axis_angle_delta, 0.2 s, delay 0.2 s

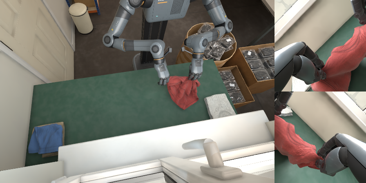R 536 -118 160, 14 -1 -99, 98 16 14, 0, tips 18 44 121, 25 61 125, 6 58 125, -13 51 121. L 545 67 161, 16 1 -99, -97 18 -15, 0, tips 16 -35 124, 24 -52 125, 6 -52 127, -13 -48 120. Base. Camera 901 -366 974, -37 8 -93, 19 98 1

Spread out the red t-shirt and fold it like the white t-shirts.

right position: -3.6 0.0 -3.3; rotation: -0.03 1.00 -0.01 4.1; thumb: 0.4 2.6 -1.4; index: -0.2 -2.3 -1.0; middle: 0.0 -1.1 -0.6; ring: 0.0 0.0 0.0
left position: -3.6 0.0 -3.3; rotation: -0.03 1.00 0.01 4.6; gripper: 0.0; thumb: 0.6 -4.0 -2.1; index: -0.2 2.3 -1.1; middle: 0.0 1.5 -0.9; ring: 0.0 0.0 0.0
base: 0.0 0.0 0.0
